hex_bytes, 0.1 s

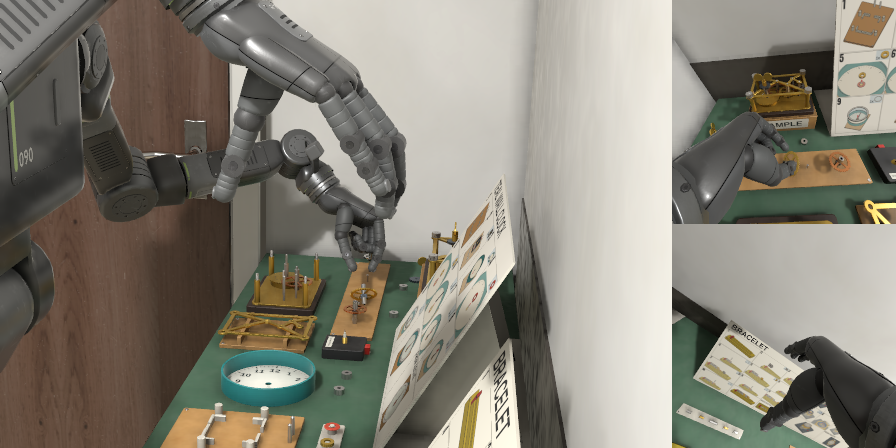R -18 187 715, 0 100 0, 99 0 -13, 96, tips 15 -12 123, 21 106 124, 4 106 125, -13 107 122, -28 104 102. L 55 547 1622, 5 86 -51, -99 -2 -14, 7, tips 15 -31 125, 15 -63 126, 7 -43 74, -10 -41 66, -21 -39 59. Base. Camera 621, 1 28 96, 100 -2 0

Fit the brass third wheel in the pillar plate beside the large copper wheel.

8008008008008008000008008008008008008008008008008008008008008008007F07FE804805886801EBB800800800800800800800800800800800800800800800800800800
